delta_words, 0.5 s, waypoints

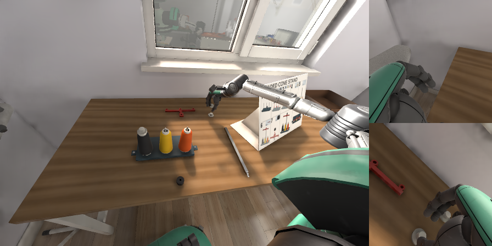R 187 404 561, -2 100 0, -32 -1 95, 32, tips 15 23 124, 23 70 125, 6 71 125, -10 41 66, -21 39 59. L -399 217 198, 29 88 38, 78 1 -63, 58, tips 15 -10 125, 24 -83 126, 6 -83 126, -10 -40 66, -22 -40 59. Base. Head -28 34. Camera 474, 6 69 72, 100 -9 0

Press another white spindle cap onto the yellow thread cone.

R right 16 down 28 away 13 tipright 1 open 1t500500500i500500500m500500499r500500500l500500499 L right 0 open 1t500501500i500500500m500500500r500500500l500500500 B500500500
